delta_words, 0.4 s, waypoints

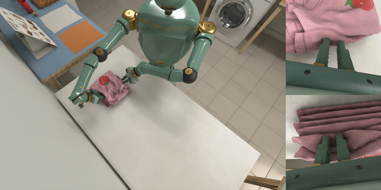R -304 888 401, 43 81 39, -77 11 63, 14. L -162 886 525, -72 69 -5, -31 -25 92, 16. Base. Camera 948, -2 91 42, 100 2 0

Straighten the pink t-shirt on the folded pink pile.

R right 1 down 4 away 1 tipaway 0 L right 0 B500500500
